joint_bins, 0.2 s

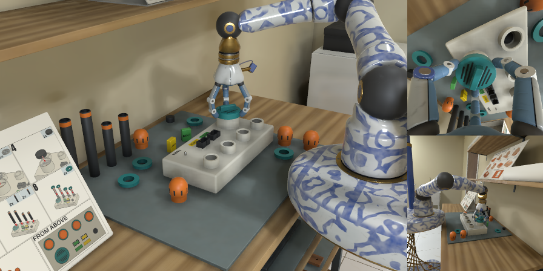R joints 66 68 82 102 -70 78 -96, 511 -135 933, 1 1 -100, -61 79 0, 70, tips 0 -41 146, 38 21 146, -38 22 146. Torso joints 558. Base. Camera -78 880 1433, 50 -74 -45, -84 -55 -2

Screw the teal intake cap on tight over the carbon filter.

126 117 118 127 139 118 200 99 128 128 128 128 128 128 128 128 128 128 128 128 128
